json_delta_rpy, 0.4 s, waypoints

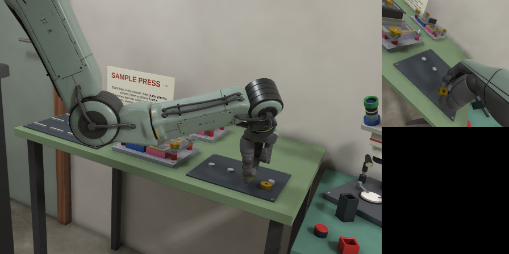R 375 -449 40, 2 -1 -100, 100 2 2, 20, tips 19 35 148, 31 75 150, 8 74 150, -13 50 69. Camera -491 -542 431, 91 27 -31, 31 -95 8

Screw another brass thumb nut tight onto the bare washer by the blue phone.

{"arm": {"position": {"x": 9.2, "y": 38.8, "z": 26.5}, "rotation": {"roll": 0.3, "pitch": 0.0, "yaw": 4.7}, "grip": 0.05, "thumb": {"thumb_x": 1.0, "thumb_y": 11.9, "thumb_z": -2.9}, "index": {"index_x": -1.1, "index_y": -6.5, "index_z": -1.8}, "middle": {"middle_x": -0.2, "middle_y": -5.7, "middle_z": -2.0}, "ring": {"ring_x": 0.0, "ring_y": 1.0, "ring_z": -1.6}}}
